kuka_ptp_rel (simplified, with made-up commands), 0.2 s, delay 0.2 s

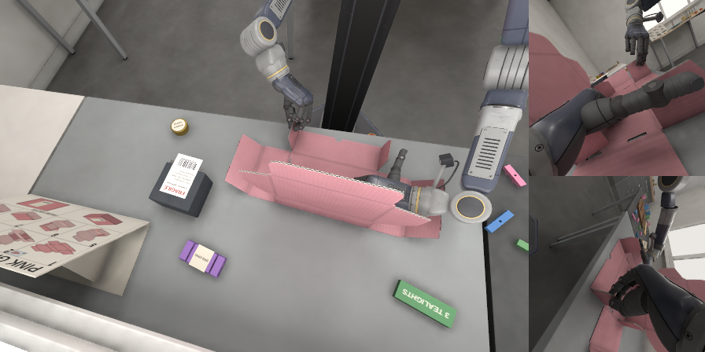R joints -1 -28 7 118 46 -68 -114, 319 -127 62, 53 -2 -85, 3 100 0, 0, tips 15 39 125, 24 54 126, 6 53 125, -10 40 66, -21 39 60. L joints 33 32 -52 46 96 -82 -102, 447 69 11, -11 -51 -85, -3 86 -51, 41, tips 122 -2 32, 21 -58 126, 3 -59 124, -12 -59 122, -26 -62 109. Torso joints 658. Base. Camera 713 -28 682, -34 -21 -92, -28 95 -11

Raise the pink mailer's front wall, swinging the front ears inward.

R: PTP_REL {A1 -1.20, A2 12.28, A3 0.61, A4 -2.62, A5 -4.91, A6 -14.66, A7 13.32}
R: SET_index({index_x 0.3, index_y -1.8, index_z -0.6})
R: SET_middle({middle_x -0.8, middle_y -1.0, middle_z -1.0})
R: SET_ring({ring_x 0.0, ring_y -0.1, ring_z -2.3})
R: SET_little({little_x 0.0, little_y 1.1, little_z -1.8})
L: PTP_REL {A1 -0.17, A2 0.11, A3 0.05, A4 -0.26, A5 0.10, A6 0.01, A7 -0.09}
L: GRIP(39.1)
L: SET_middle({middle_x 2.4, middle_y 3.9, middle_z 0.5})
